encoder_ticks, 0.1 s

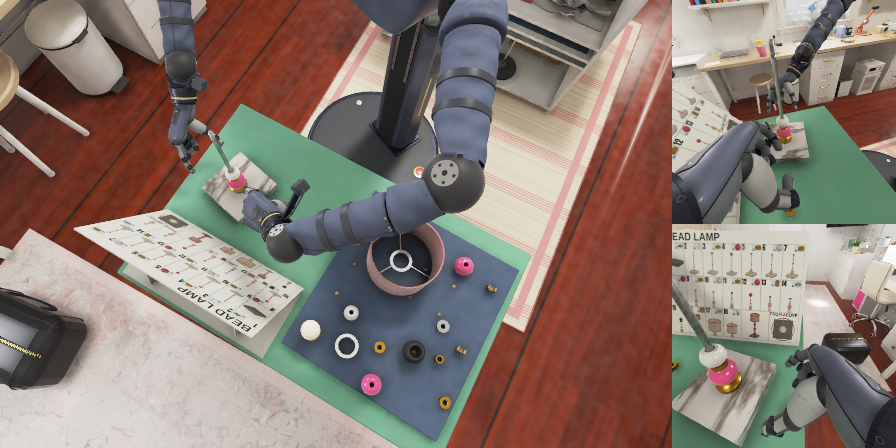R joints 68 33 -110 79 54 -7 72, 571 -48 69, -13 56 -82, 97 23 0, 59, tips 15 -4 125, 15 97 125, 6 43 75, -10 41 66, -22 39 59. L joints 82 47 -113 75 -33 54 126, 504 197 165, -44 -24 -86, -47 88 0, 22, tips 17 -21 107, 17 -73 107, 6 -43 74, -10 -40 66, -21 -39 60. Torso joints 740. Base. Camera 602 554 1081, -18 -24 -95, -80 60 0
2816,2421,800,2944,2663,1965,2868,59,15,-4,125,15,97,125,6,43,75,-10,41,66,-22,39,59,2984,2586,766,2907,1673,2667,3484,22,17,-21,107,17,-73,107,6,-43,74,-10,-40,66,-21,-39,60,740,0,0,2048

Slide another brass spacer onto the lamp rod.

2817,2420,799,2944,2664,1965,2868,59,15,-4,125,15,97,125,6,43,75,-10,41,66,-21,39,59,2899,2584,781,2844,1690,2654,3405,22,17,-21,106,17,-73,107,6,-44,75,-10,-40,66,-22,-39,60,740,0,0,2048
